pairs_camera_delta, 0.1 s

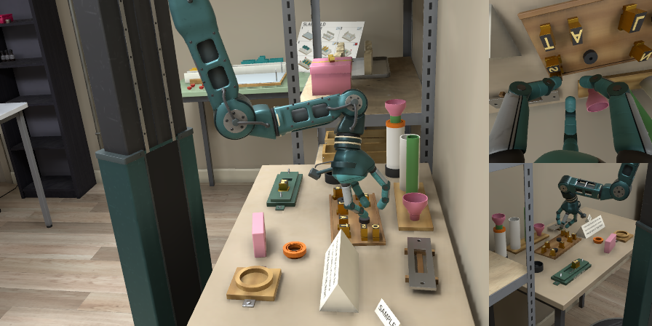R 293 101 1216, 44 83 36, 66 -56 50, 33, tips 0 -25 152, 22 13 153, -21 12 152. Base. Camera 647, -10 -93 -36

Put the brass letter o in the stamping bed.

position x=+17 y=+19 z=-17 rotation rx=-5.9 ry=-8.1 rz=+4.1 thumb thumb_x=+0 thumb_y=+0 thumb_z=+0 index index_x=+0 index_y=+0 index_z=+0 middle middle_x=+0 middle_y=+0 middle_z=+0
